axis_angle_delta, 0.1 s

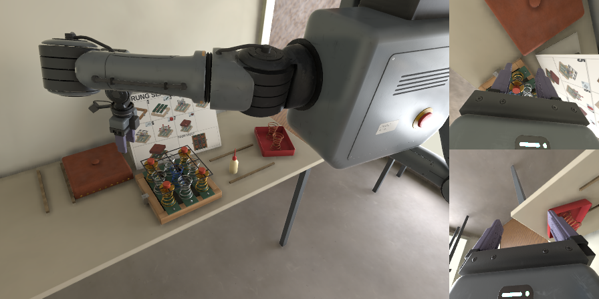R 251 -243 109, 35 0 -94, 33 94 12, 94. L 458 475 167, 4 6 -100, 82 -57 0, 50. Base. Camera -366 506 773, 70 -34 -62, -40 -92 5

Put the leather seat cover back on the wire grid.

right position: 0.0 -0.1 0.0
left position: 3.1 4.0 -1.6; rotation: 0.75 -0.67 0.01 1.5
